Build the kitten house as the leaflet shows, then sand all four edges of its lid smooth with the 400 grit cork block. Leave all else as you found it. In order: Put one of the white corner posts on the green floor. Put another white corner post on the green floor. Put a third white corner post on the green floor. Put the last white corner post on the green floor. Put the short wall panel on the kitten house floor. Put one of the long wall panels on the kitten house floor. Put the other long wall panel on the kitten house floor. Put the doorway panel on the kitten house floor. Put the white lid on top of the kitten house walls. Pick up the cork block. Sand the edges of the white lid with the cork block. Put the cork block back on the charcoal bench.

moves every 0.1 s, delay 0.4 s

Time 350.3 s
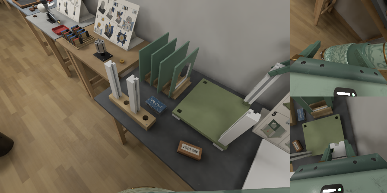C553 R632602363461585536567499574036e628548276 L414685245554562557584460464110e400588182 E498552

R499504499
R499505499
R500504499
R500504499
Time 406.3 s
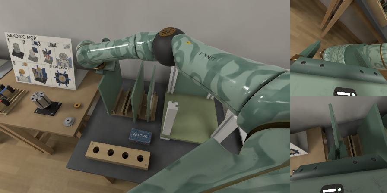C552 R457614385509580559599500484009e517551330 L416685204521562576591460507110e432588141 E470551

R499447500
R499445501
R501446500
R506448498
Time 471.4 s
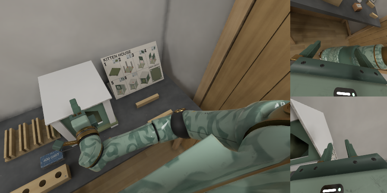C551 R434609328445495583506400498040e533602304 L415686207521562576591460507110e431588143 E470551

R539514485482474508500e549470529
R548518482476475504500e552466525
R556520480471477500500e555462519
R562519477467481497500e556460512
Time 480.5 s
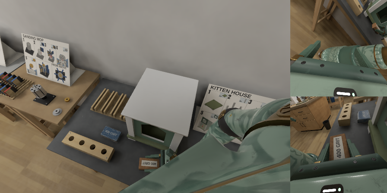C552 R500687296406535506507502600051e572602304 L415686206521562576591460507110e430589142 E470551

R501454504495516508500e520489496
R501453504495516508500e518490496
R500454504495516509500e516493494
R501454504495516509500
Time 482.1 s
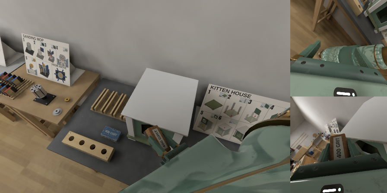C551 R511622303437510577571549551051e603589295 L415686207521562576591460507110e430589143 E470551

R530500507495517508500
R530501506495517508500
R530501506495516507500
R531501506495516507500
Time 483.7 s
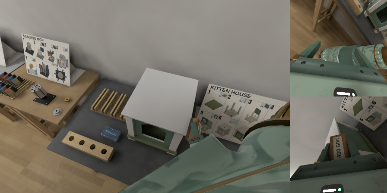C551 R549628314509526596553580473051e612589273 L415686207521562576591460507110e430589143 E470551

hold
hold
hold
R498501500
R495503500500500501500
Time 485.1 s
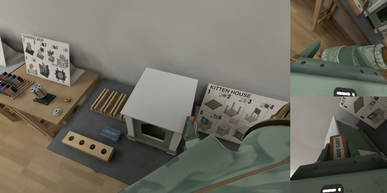C551 R548630319507526596553581474051e611590275 L414686207521562576591460507110e430589143 E470551

R517500551
R517500551
R517501551
R517501551500501500500
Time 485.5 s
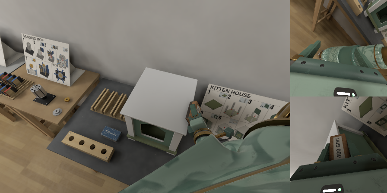C551 R555630339507527596553581474051e614581286 L414686207521562576591460507110e430589143 E470551

R517501551
R517501551
R517501552
R514501546
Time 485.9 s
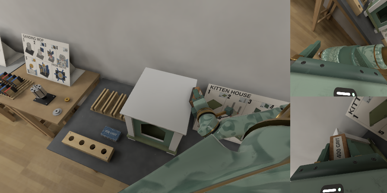C551 R564630364507527596553581474051e615570298 L414686207521562576591460507110e430589143 E470551

R510501535
hold
R496501495
R488501474
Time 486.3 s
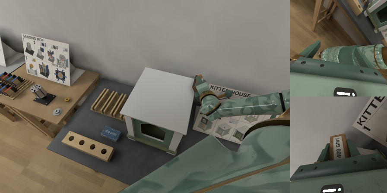C551 R571630385507527596553581474051e614568302 L414686207521562576591460507110e430589143 E470551

R482502458
R479502451
R479501450
R479501450
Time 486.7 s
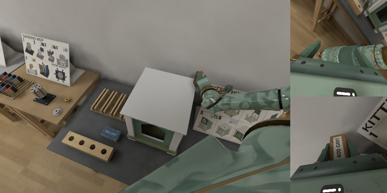C551 R572630386507527596553581473051e613568302 L414686206521562576591460507110e430589143 E470551

R479502450
R479502449
R479501449
R479500449
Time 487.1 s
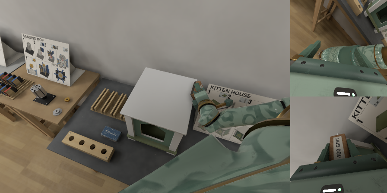C551 R563630363508527596553581473051e615571296 L414686207521562576591460507110e430589143 E470551

R479501450
R480501450
R480501450
R481500455
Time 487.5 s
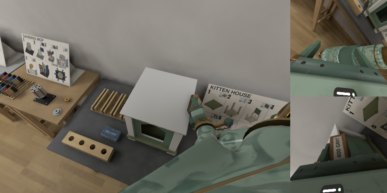C551 R557630343508527596553581473051e615578289 L414686207521562576591460507110e430589143 E470551

R485500465
R490500478
R495501490
hold
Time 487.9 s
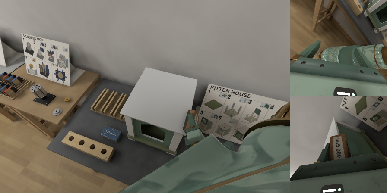C551 R549630322508527596553581473051e612588276 L414686207521562576591460507110e430589143 E470551

hold
R500500506
R504499517
R509499531
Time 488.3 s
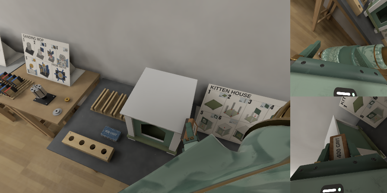C551 R546630315508526596553581474051e610592269 L414686207521562576591460507110e430589143 E470551

R514500543
R516500549
R517500551
R517501551
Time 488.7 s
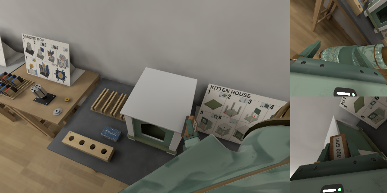C551 R548630319508526596553581474051e611591271 L414686207521562576591460507110e430589143 E470551

R517500551
R518500551
R517501552
R517501551
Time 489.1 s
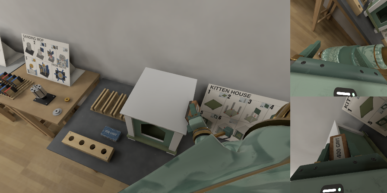C551 R555630340507526596553581474051e615582283 L414686207521562576591460507110e430589143 E470551

R517500551
R517500552
R517501551
R515501544
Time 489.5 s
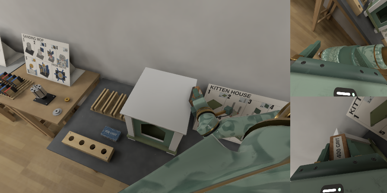C551 R562630362507527596553581474051e616574293 L414686207521562576591460507110e430589143 E470551

R511501535
R506501523
R502501509
R499501502500501501500
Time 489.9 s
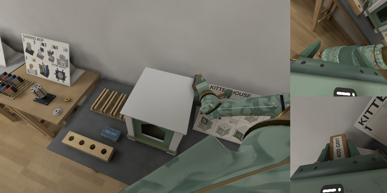C551 R570630383507527596553581474051e614569300 L414686207521562576591460507110e430589143 E470551

hold
hold
R498492501496497497500
R497484501491494494500
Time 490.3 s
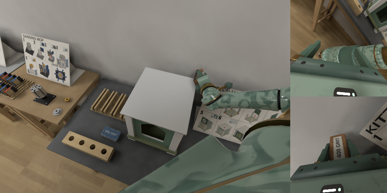C551 R573629391507527596552581473051e613570302 L414686207521562576591460507110e430589143 E470551

R497485501487491493500
R498490501486490493500
R499492501486490493500
R499493501486491493500
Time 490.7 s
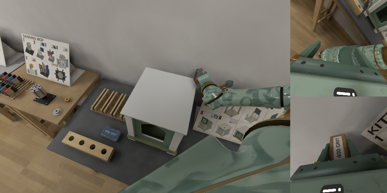C551 R573627391505531595556578471051e614567302 L414686206521562576591460507110e430589143 E470551

R499494501486491493500
R499494502487491493500
R500496501490492494500
R500498500492494496500
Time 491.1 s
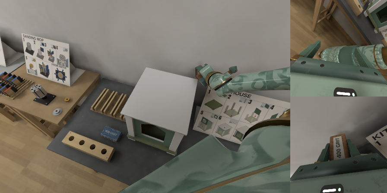C551 R572623391497549587568565466051e616552306 L414686207521562576591460507110e430589143 E470551

R500499501492494496500
R499501501491493495500
R499502501489492494500
R500504500487491493500
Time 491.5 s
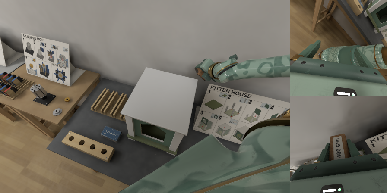C551 R572621392493564577578551465051e617544307 L415686207521562576591460507110e430589143 E470551

R500505500487490492500
R500505500487490492500
R500507500487490493500
R500510499487491493500
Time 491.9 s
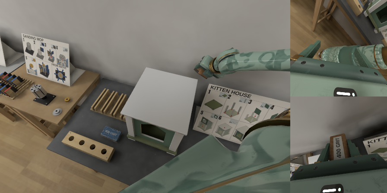C551 R572622392491577563587537467051e616545308 L415686207521562576591460507110e430589143 E470551

R499513498489493494500
R499514498492494496500
R500509499
hold
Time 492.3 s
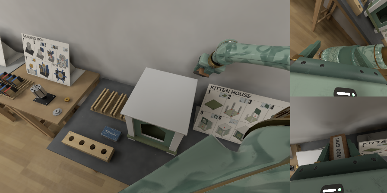C551 R572625392492588546594521475051e613553310 L415686207521562576591460507110e430589143 E470551

hold
hold
hold
hold
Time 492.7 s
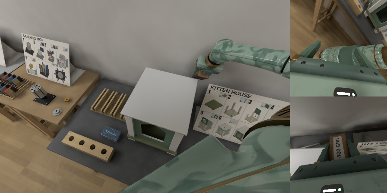C552 R571629392493592539596516478051e611558311 L415686206521562576591460507110e430589142 E470551

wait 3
R499501499
R498504496
R497506494
R498504494
R493504497
R485504502
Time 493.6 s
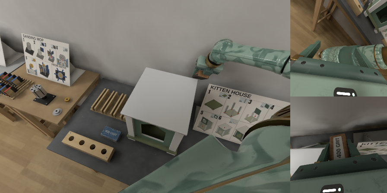C551 R571629392494592539596516478051e611558311 L415686207521562576591460507110e430589143 E470551

R472503508
R460502513499499500500
R453502515
R451502515
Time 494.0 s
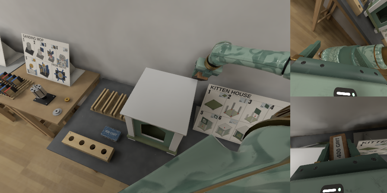C551 R569631391494591540596516478051e610559311 L414686207521562576591460507110e430589143 E470551

R451501514
R450501515
R450502515
R450501515
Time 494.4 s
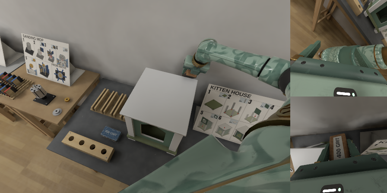C551 R556631396494592540596515478051e601568316 L414686206521562576591460507110e430589143 E470551

R450501515
R451501515
R451501515
R451501515
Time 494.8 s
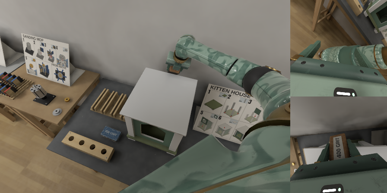C551 R535631403494592540596515478051e583576324 L414686206521562576591460507110e430589143 E470551

R455501513
R465501509
hold
R503501496
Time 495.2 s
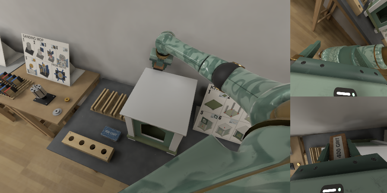C551 R515630410494592539596515478051e562577330 L414686206521562576591460507110e430589143 E470551

R523501490
R538501484
R545501481
R547502481
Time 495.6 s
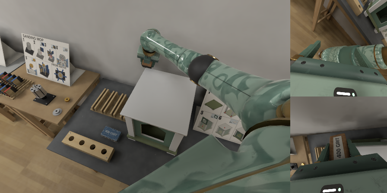C552 R502630414494592540597515479051e547573332 L415686206521562576591460507110e431589142 E470551

R547502481
R546502480
R546502480
R547502480
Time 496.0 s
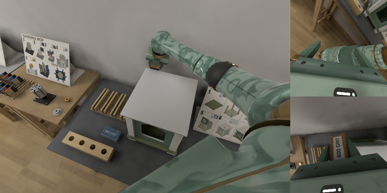C552 R516630409494591540596516479051e563577329 L415686206521562576591460507110e430589143 E470551

R547502480
R547503480
R546502481
R546502480
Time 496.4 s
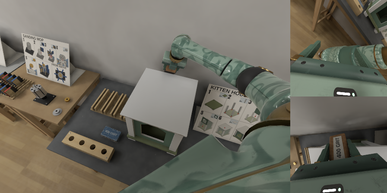C552 R538631401494591540596516479051e589575321 L415686206521562576591460507110e430589142 E470551

R541502482
R532502485
hold
R494502500
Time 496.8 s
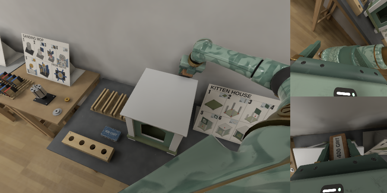C552 R556631395494591540596516479051e602568315 L415686206521562576591460507110e430589142 E470551

R476502507
R461502512
R453502515
R450501515
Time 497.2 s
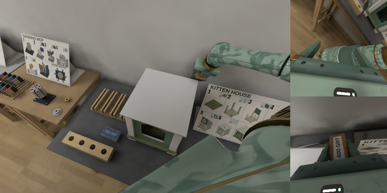C551 R569631391493591540596516479051e611559311 L414686207521562576591460507110e430589143 E470551

R450501515
R451501515
R450501516
R450501516
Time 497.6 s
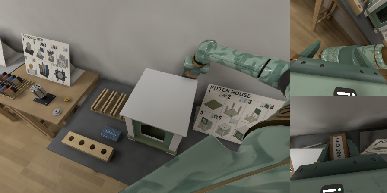C551 R553631396494592540596515478051e597572318 L414686206521562576591460507110e430589143 E470551

R450501515
R450501515
R450501515
R450500515
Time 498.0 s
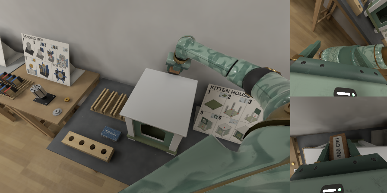C551 R535631403494592540596515478051e583577323 L414686206521562576591460507110e430589143 E470551

R455500513
R464500510
R477500505
R488500501
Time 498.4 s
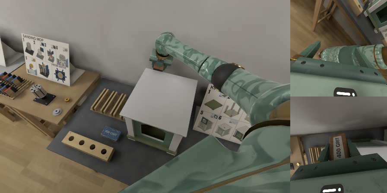C551 R515631410494592539596515479051e562577330 L414686206521562576591460507110e430589143 E470551

R495500499500500501500
hold
hold
R498490498501495497500
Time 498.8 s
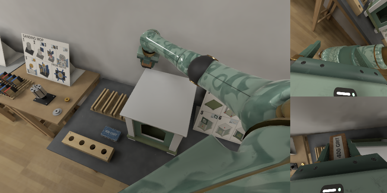C552 R501631414495592539597515479051e544573332 L415686206521562576591460507110e430589143 E470551

R498479498502489493500
R498476499502486490500
R498480499503485490500
R497482499503485490500
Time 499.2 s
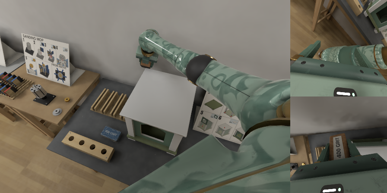C551 R501631415494592540597515479051e543573332 L414686206521562576591460507110e430589143 E470551

R498483499503485489500
R497484498503484489500
R497487498503484490500
R497494498503485490500
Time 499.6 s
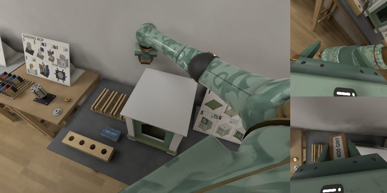C551 R500622414498590543600503498051e546571333 L415686207521562576591460507110e430589143 E470551

R497501499503485489500
R497507498503485489500
R497512498503485490500
R498515498503485490500
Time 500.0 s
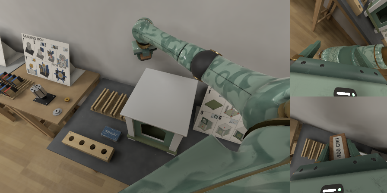C551 R498616413502588547597486522051e547570334 L415686207521562576591460507110e430589143 E470551

R497515498503485490500
R497515498503485491500
R498516499503487492500
R499517499503489493500
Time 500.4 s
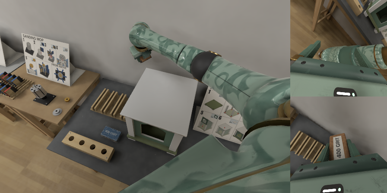C551 R497618412505585552586470541051e547571333 L415686206521562576591460507110e430589143 E470551

R500515500502492494500
R500509500501495497500
hold
hold
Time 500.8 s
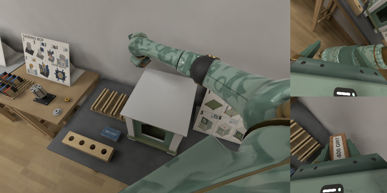C551 R496625412505582557570456557051e547573332 L415686206521562576591460507110e430589143 E470551

hold
hold
R502501499
R506503498500501500500
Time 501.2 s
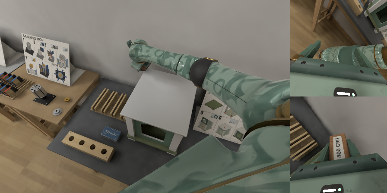C551 R496630412505580560562451561051e547575331 L415686206521562576591460507110e430589143 E470551

R508504498
R507504498
R503504493
R497503483
R491503470
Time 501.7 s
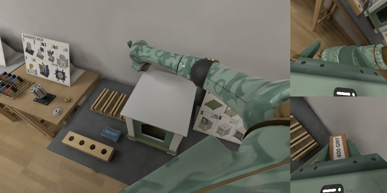C551 R497630412505580560563451561051e548575331 L415686206521562576591460507110e430589143 E470551

R487502456499500499500
R484502448
R483503446
R482503446
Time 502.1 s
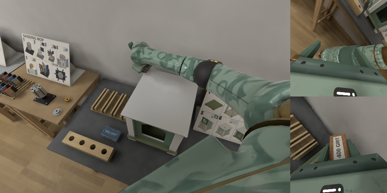C552 R497631408505580560563451560051e551576330 L415686206521562576591460507110e431589142 E470551

R482503446
R482503446
R482503447
R481502446
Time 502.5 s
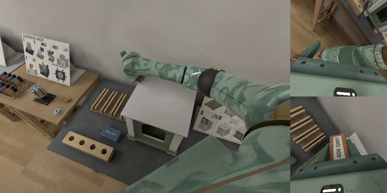C551 R489630386504580560563451560051e554584326 L415686207521562576591460507110e431589143 E470551

R482502446
R482502446
R481502446
R484502452
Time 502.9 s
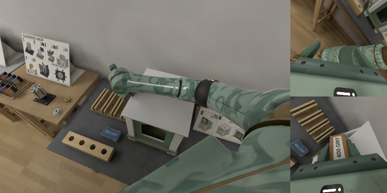C551 R480631363505580560563451560051e550591320 L415686206521562576591460507110e431589143 E470551

R488502462
R495501482
R504501505
R512502527
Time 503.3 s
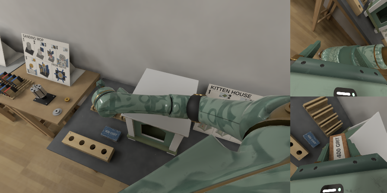C551 R473631343505580560563451560051e543598313 L415686206521562576591460507110e430589143 E470551

R518502543
R522502551
R523501552
R523501552
